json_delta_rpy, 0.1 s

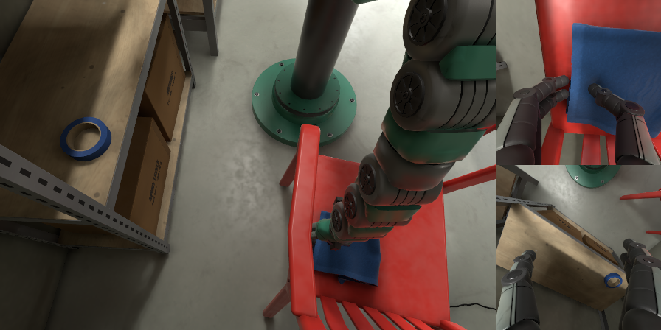R 533 0 910, 0 0 -100, -30 95 0, 126, tips 0 -75 146, 12 74 147, -12 74 147. L 332 711 452, 4 -2 -100, -85 53 -5, 28, tips 0 23 145, 12 -22 147, -12 -22 146. Camera 567 764 1226, -13 -38 -91, -95 31 1

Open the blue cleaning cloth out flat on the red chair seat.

{"left": {"position": {"x": -1.0, "y": 1.3, "z": -0.8}, "grip": 0.16}}
